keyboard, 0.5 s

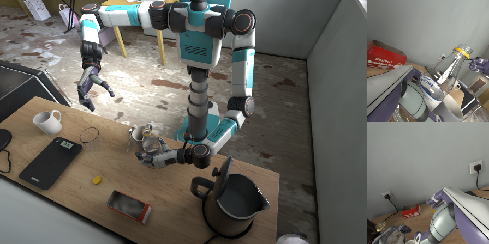R -323 446 466, 64 53 -55, -65 0 -76, 70, tips 15 5 122, 21 90 123, 4 90 123, -13 91 120, -28 90 104. L -167 613 358, -71 20 67, 69 4 72, 88, tips 15 5 122, 21 -98 121, 4 -98 123, -13 -99 119, -28 -97 101. Camera 1501, -3 78 62, 100 4 0

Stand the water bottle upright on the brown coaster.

L> d50 r41 s30 q13 x1 thumb 0 -1 0
